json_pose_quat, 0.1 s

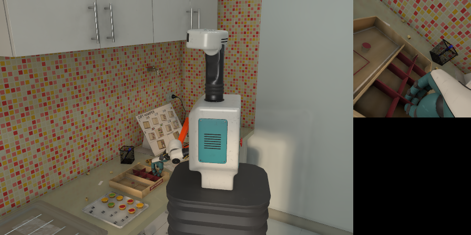R 352 -527 28, 6 -3 -100, 93 -36 7, 0, tips 15 40 124, 24 53 125, 6 53 125, -10 42 56, -22 42 51. Base. Camera -94 1020 860, 20 -94 -29, -98 -20 -2
{"arm": {"position": [0.352, -0.527, 0.028], "rotation": [0.030, 0.823, 0.566, 0.018], "gripper": 0.000, "thumb": [0.015, 0.040, 0.124], "index": [0.024, 0.053, 0.125], "middle": [0.006, 0.053, 0.125], "ring": [-0.010, 0.042, 0.056], "little": [-0.022, 0.042, 0.051]}, "base": [0.000, 0.000, 0.000]}

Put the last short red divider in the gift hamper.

{"arm": {"position": [0.352, -0.527, 0.026], "rotation": [0.029, 0.824, 0.566, 0.018], "thumb": [0.015, 0.041, 0.124], "index": [0.024, 0.052, 0.125], "middle": [0.006, 0.052, 0.125]}}
